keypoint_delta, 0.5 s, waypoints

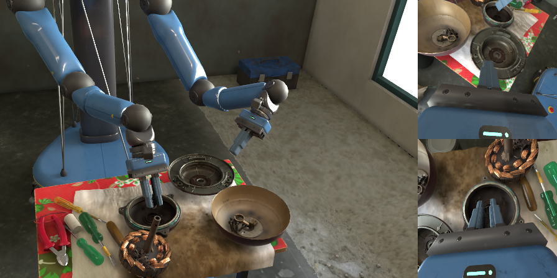R -82 763 863, 26 82 -50, -88 0 -47, 16. L 138 721 1070, -52 63 -58, -75 -1 66, 0. Camera 834, 4 54 84, 100 -8 0

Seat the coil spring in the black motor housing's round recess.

R500503498487500493514500507 L537543533490490502496490495
